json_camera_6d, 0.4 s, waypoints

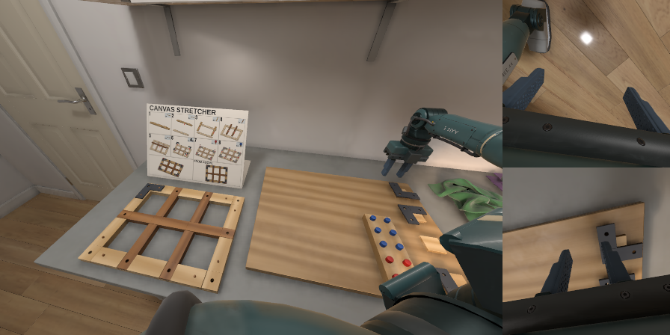R 520 20 645, 0 78 63, 98 11 -14, 41. L -344 867 424, 0 77 64, -94 23 -27, 110. Base. Head -20 39. Camera 1342, 0 -77 -63
{"right": {"position": [0.520, 0.020, 0.645], "rotation": [0.174, -0.622, 0.764, 0.985, 0.108, -0.137], "gripper": 0.041}, "left": {"position": [-0.344, 0.867, 0.424], "rotation": [0.352, 0.597, -0.721, -0.936, 0.228, -0.268], "gripper": 0.110}, "base": [0.000, 0.000, 0.000], "head": [-0.350, 0.685]}

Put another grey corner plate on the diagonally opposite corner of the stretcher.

{"right": {"position": [0.519, 0.019, 0.644], "rotation": [0.174, -0.622, 0.764, 0.985, 0.106, -0.138], "gripper": 0.041}, "left": {"position": [-0.344, 0.867, 0.424], "rotation": [0.352, 0.597, -0.721, -0.936, 0.229, -0.268], "gripper": 0.110}, "base": [-0.012, -0.018, -0.011], "head": [-0.347, 0.686]}
